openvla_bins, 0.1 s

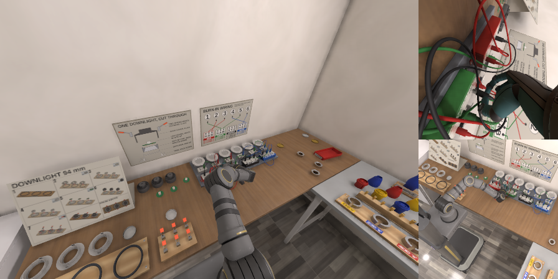R 113 167 960, 1 -14 99, -99 -16 -2, 1, tips 16 28 90, 19 46 91, 6 38 53. Base. Camera 756, 0 -82 -57

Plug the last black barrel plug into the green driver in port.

129 129 129 128 128 128 0 128 128 128 128 128 128 128 128 128 128 128 128
